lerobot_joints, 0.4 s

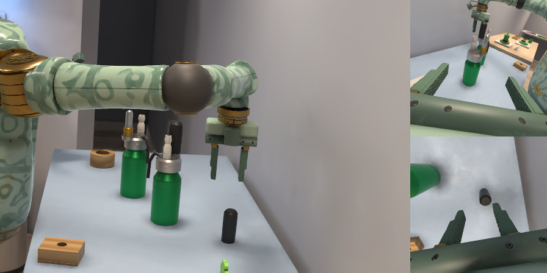R joints 112 58 -107 99 -115 101 -47, 491 -332 1013, 0 0 -100, 82 -57 0, 50. L joints 109 74 -124 113 -13 51 -124, 420 183 1063, 9 -98 -19, -100 -9 -1, 104. Torso joints 329. Base. Camera -405 -1426 1457, 58 77 -25, 81 -58 9
{"right_j1.pos": 111.6, "right_j2.pos": 58.0, "right_j3.pos": -107.0, "right_j4.pos": 99.0, "right_j5.pos": -115.0, "right_j6.pos": 101.5, "right_j7.pos": -47.2, "right_grip.pos": 45, "left_j1.pos": 108.9, "left_j2.pos": 73.7, "left_j3.pos": -123.8, "left_j4.pos": 113.3, "left_j5.pos": -12.6, "left_j6.pos": 51.3, "left_j7.pos": -124.4, "left_grip.pos": 94, "t1.pos": 328.9, "forward.pos": 0.0, "left.pos": 0.0, "turn_left.pos": 0.0}

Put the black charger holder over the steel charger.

{"right_j1.pos": 106.3, "right_j2.pos": 59.4, "right_j3.pos": -107.8, "right_j4.pos": 95.8, "right_j5.pos": -115.5, "right_j6.pos": 95.3, "right_j7.pos": -50.0, "right_grip.pos": 45, "left_j1.pos": 108.8, "left_j2.pos": 73.6, "left_j3.pos": -123.8, "left_j4.pos": 113.2, "left_j5.pos": -12.6, "left_j6.pos": 51.4, "left_j7.pos": -124.4, "left_grip.pos": 94, "t1.pos": 328.9, "forward.pos": 0.0, "left.pos": 0.0, "turn_left.pos": 0.0}
